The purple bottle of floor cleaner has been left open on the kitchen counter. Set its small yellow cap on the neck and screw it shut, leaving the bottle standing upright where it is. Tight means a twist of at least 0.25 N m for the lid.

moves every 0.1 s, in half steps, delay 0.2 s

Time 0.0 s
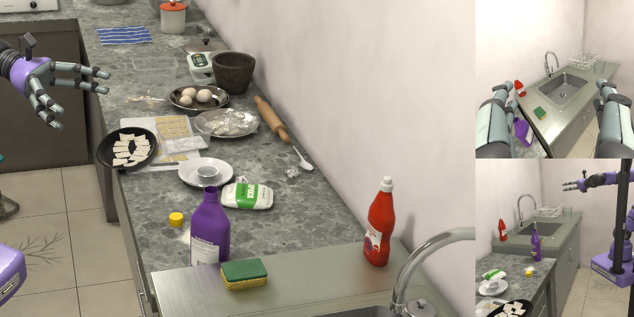C529 R429645562588523459456511411126t518426647i518574647m482574647r482426647e301634547

hold
R504506512500498504500t500506500i500494500m500494500r500506500
R511516530500494510500t500512500i500489500m500489500r500511500
R520526551499490518500t500511500i500489500m500489500r500511500
R527536567499486524500t500509499i500489499m500489499r500511499
R531546577499484526500t500506500i500489500m500489500r500511500
R533552581499484526500t500505500i500489500m500489500r500511500
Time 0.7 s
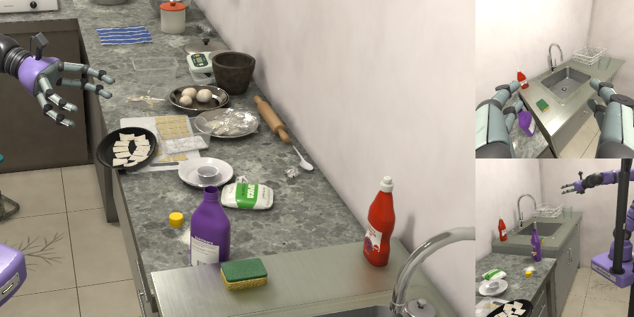C529 R432650570588532464460507409109t518438647i518563647m482563647r482438647e305632548

R533554583499486526500t500505500i500488500m500488500r500512500
R533556581499486526500t500507500i500489500m500489500r500511500
R531558581499484526500t500508500i500489500m500489500r500511500
R531560579499484524500t500508500i500488500m500488500r500512500
R531562577499484524500t500509500i500490500m500490500r500510500
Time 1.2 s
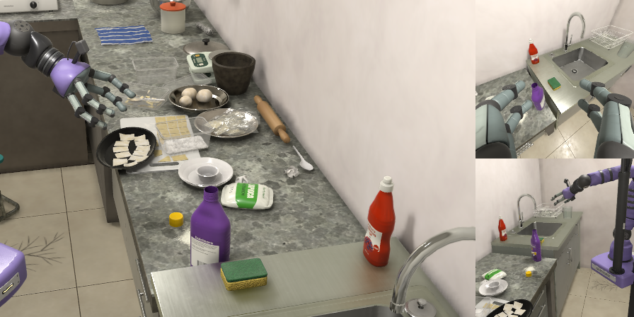C529 R441665593581553475472497404083t518447647i518546647m482546647r482454647e323625555

R531564575501484526500t500509500i500495500m500495500r500505500
R531566573501484526500t500509500i500496500m500496500r500504500
R531568573499484526500t500509500r500502500
R529570573499484526500t500508499i500484497m500484497r500516497
R529570571499484526500t500502500i500499500m500499500r500501500
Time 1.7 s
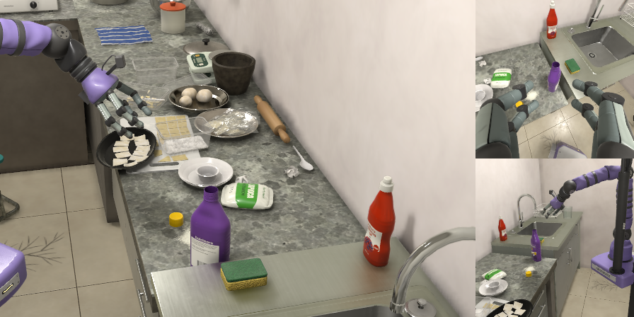C529 R449684614569571486488491401059t518461647i518535647m482535647r482465647e343624567

R529572567499484526500t500506499i500494499m500494499r500507499
R529576565501486526500t500500501i500507501m500507501r500493501
R527578563501486526500
R527580563499484526500
R526582559499484524500t500499500
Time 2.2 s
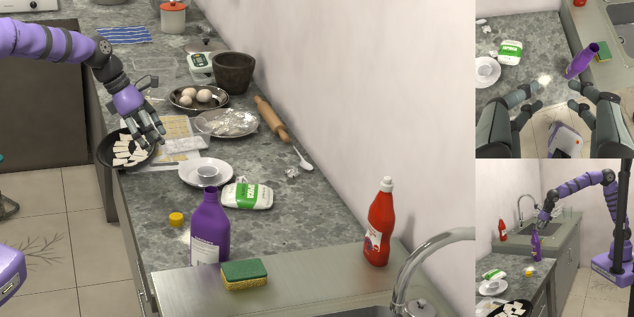C529 R456705634550586494505490401047t518467647i518530646m482530646r482470646e364628581

R524586557499484524500
R522588553499484526500e597562522
R522592549501484526500e606574508
R522594541501486526500e604584504
R516596537499486526500e596594506
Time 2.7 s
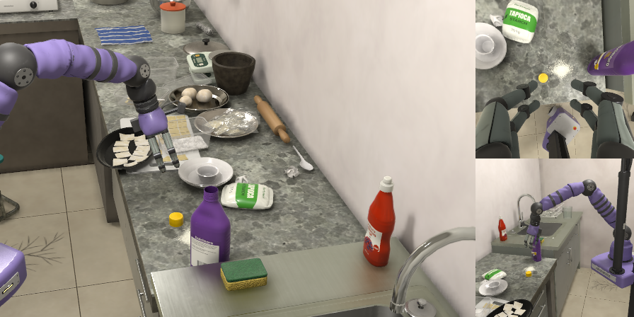C529 R462729650528596498522492403052t518466647i518534646m482534646r482466647e388642592

R513594531499486524500e579594511
R511588522501486522500e564590509
R507574514501488518500e546574506
R504558506501492512500
R500536504500496506500
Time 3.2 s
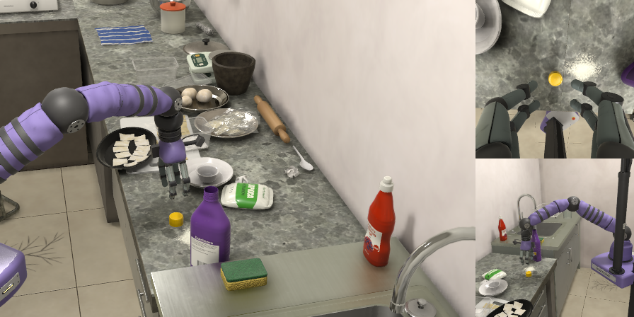C529 R466754658505600500536498407052t518466647i518534646m482534646r482466647e412667595

hold
R500500500500500500500
hold
hold
R500500500
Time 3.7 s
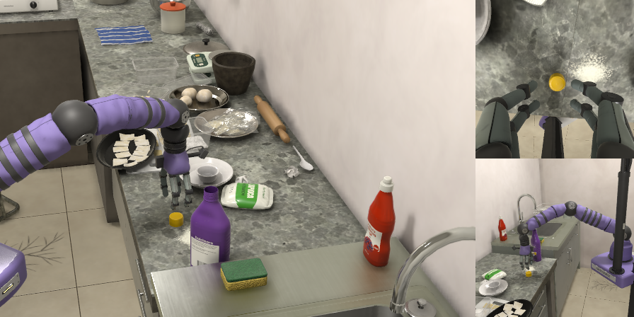C529 R466761658500600500539500408052t518466647i518534646m482534646r482466647e417675596

R498504500t500504500i500497500m500497500r500503500
R498526496t500505499i500493499m500493499r500507499
R500546492t500517496i500476494m500476494r500524494
R500554492t500503500i500496500m500496500r500504500
R500552494t500498501i500504501m500504501r500496501
R500542498r500489503
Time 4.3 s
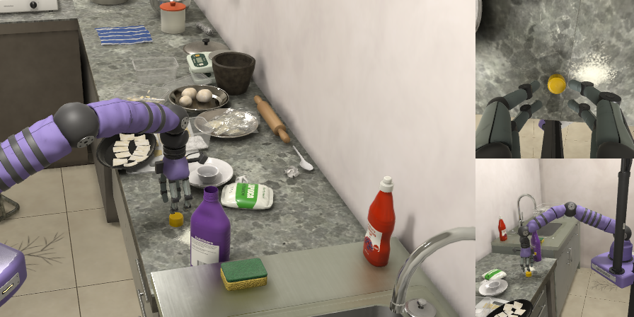C529 R466766658500600500539500408038t518472646i518526645m482526645r482474645e418677596

R500530498
R500514498
hold
hold
hold
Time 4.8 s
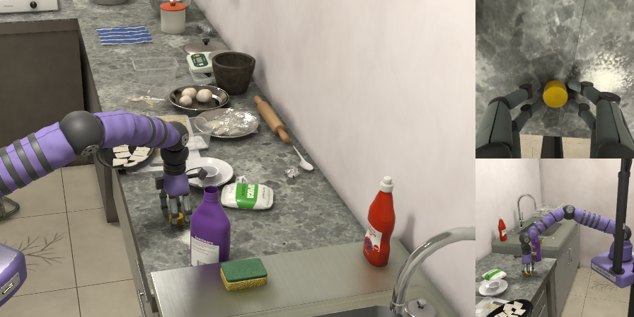C529 R466776657500600500539500408043t518471647i518529646m482529646r482471647e420681596

hold
Rt500504500i500497500m500497500r500503500
Rt500505500i500496500m500496500r500505500
Rt500505500i500496500m500496500r500505500
Rt500505500i500496500m500496500r500505500
Rt500505500i500496500m500496500r500505500
Rt500505500i500496500m500496500r500505500
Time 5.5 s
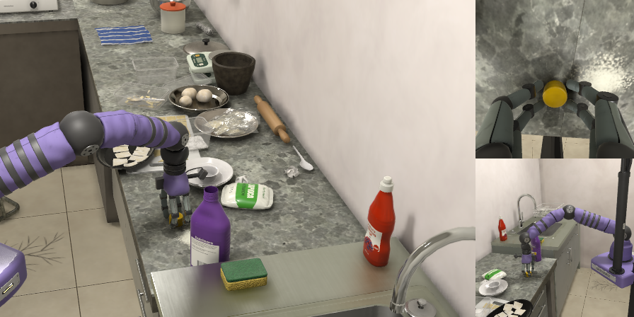C529 R466776657500600500539500408035t518475647i518526646m482526646r482475647e420681596

Rt500505500i500496500m500496500r500505500
Rt500505500i500496500m500496500r500505500
Rt500505500i500496500m500496500r500505500
Rt500506500i500496500m500496500r500505500
Rt500505498i500493498m500494498r500507497
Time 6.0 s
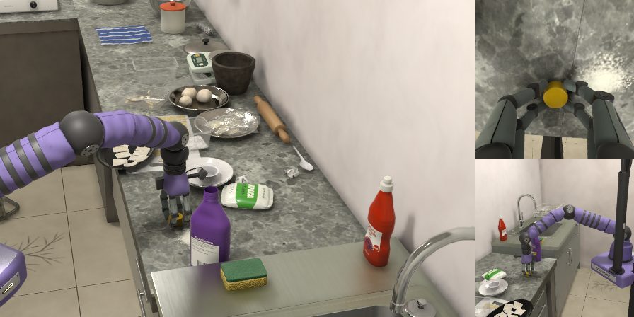C529 R466776657500600500539500408022t518483647i518521646m482521646r482481647e420681596

Rt500513494i500481493m500481493r500519492
Rt500520489i500470485m500470485r500529484
Rt500521489i500468484m500468484r500530484
R498496500i500471485m500471485
R500482500500496500500t498518491i500472486m500473487r500527486
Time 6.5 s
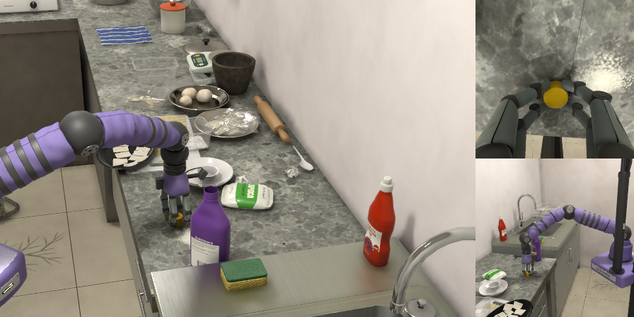C529 R466776657500600500539500408015t520487645i518518645m482517645r482486645e420681596

R500464500500492500500
R502438498500486500500
R502420494500482502500
R504404490500478502500
R507398484500478500500e481458485
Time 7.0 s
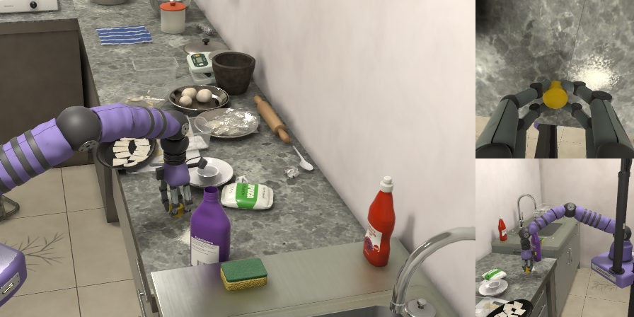C529 R466766657500600500546500411014t521488645i518517645m482516645r482486645e419678594

R509396480500478500500
R511398476500476500500
R515400467498476500500
R518402459498478500500
R520408453500478500500
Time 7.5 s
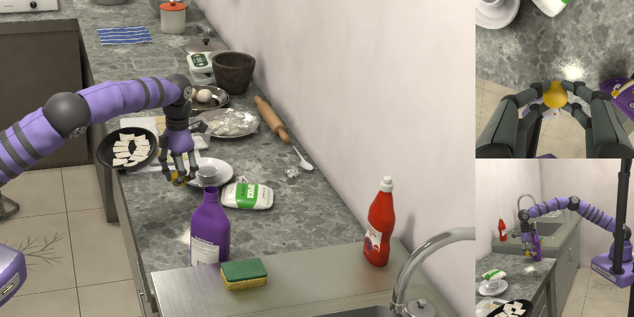C529 R469738651500600501564500423014t521488645i518517645m482515645r482486645e415667589

R524414443500476502500t497518491i501472486m501474487r501527486
R527420437498476502500i501472486m501474487r501527486
R531428431498478500500i501472486m501474487r501527486
R535438422500478500500i502472486m502474487r502527486
R533446419500476500500i502472486m502474487r502527486
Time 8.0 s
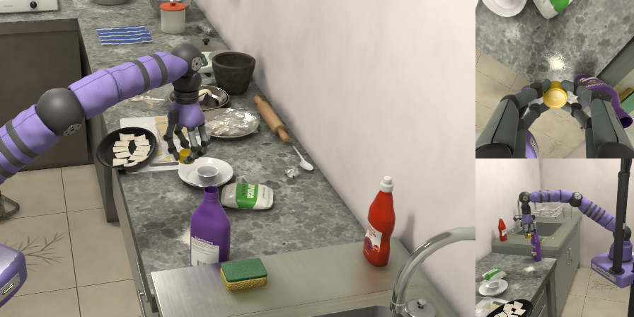C529 R476714636500600500580500440014t521488645i518517645m482515645r482486645e413662583

R538458412498476500500i502472486m502474487r502527486
R542470408498478500500i502472486m502474487r502527486
R540480412500480500500i502472486m502474487r502527486
R533488425500482500500i502471486m502474487r502527486
R526494445498486500500i502471486m502474487r502527486
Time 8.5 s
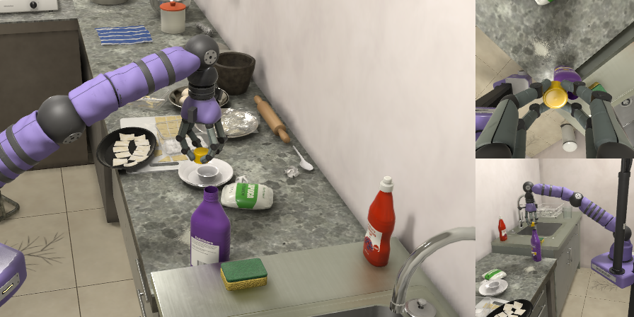C529 R486702613500600500591500458014t521488645i518517645m482515645r482486645e415663577

R515498465498490500500t496518491i502471486m502474487r502527486
R505500486i502471486m502474487r502527486
Ri502471485m503474487r503527486
Ri503471485m503474487r503527486
Ri503471485m503474487r503527486
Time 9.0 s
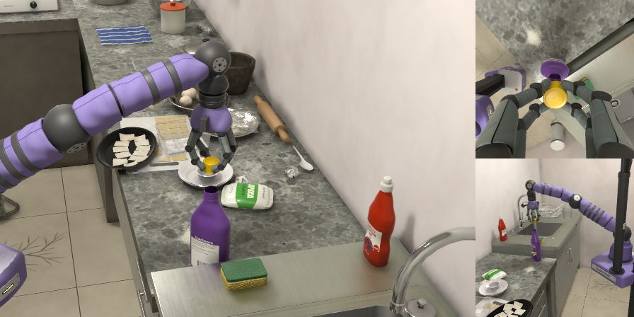C529 R491701601500600500595500467014t520487645i518517645m482515645r482486645e418667574

Ri503471485m503474487r503527486
Ri503471485m503474487r503527486
Ri503471485m503474487r503527486
R498498502i503471485m503474487r503527486
Ri503471485m503474487r503527486
Ri503471485m503474487r503527486
Ri503471485m503474487r503527486
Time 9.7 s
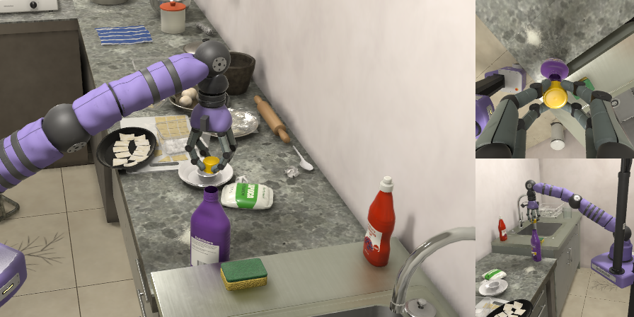C529 R491701602500600500594500467014t520487645i518517645m482515645r482486645e418667574

Ri503471485m503474487r503527486
R498508502500496500500i503471485m504474487r504527486
R498522502500492500500i504471485m504474487r504527486
R500532502500490500500i504471485m504474487r504527486
R500538504500488500500i504471485m504474487r504527486e495490478
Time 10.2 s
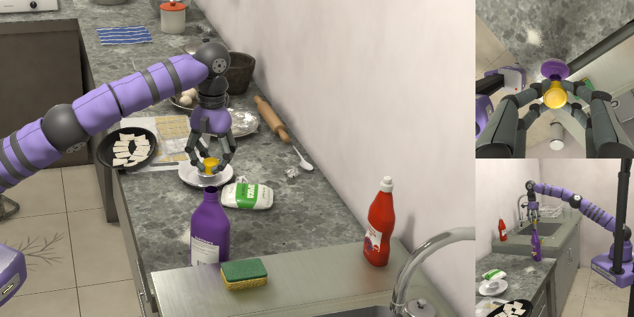C529 R490702602500600500595500469014t520487645i518517645m482515645r482486645e418667573

R500536504500488500500i504471485m504474487r504527486e495492482
R500532502500490500500i504471485m504474487r504527486
R500526498i504471485m504474487r504527486
R498518500t496518491i504471485m504474487r504527486
R498514500i504471485m504474487r504527487
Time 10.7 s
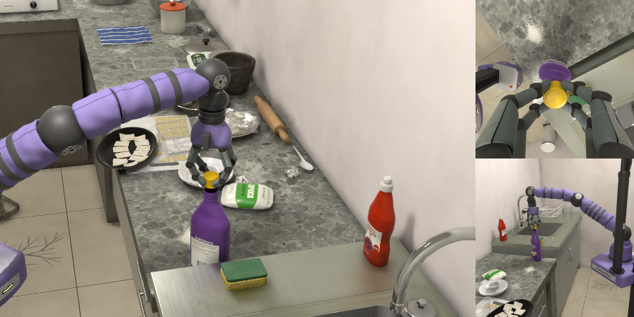C529 R491712602500600499598500478014t520487645i518517645m482515645r482486645e417665568

R500514498i504471485m504474487r504527487
R502514496i504471485m504474487r504527487
R500520500i504471485m504474487r504527486
R500520500i504471485m505474487r505527486
R500520500i505471485m505474487r505527486
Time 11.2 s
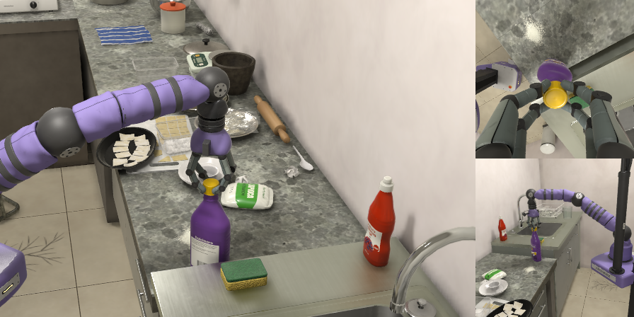C529 R491716602500600500598500478014t520487645i518517645m482515645r482486645e417665565

R500518500i505471485m505474487r505527486
R500516500i505471485m505474487r505527486
R498518502i505471485m505474487r505527486
R500518502i505471485m505474487r505526487
R502518500t498519490i500472486r500527485
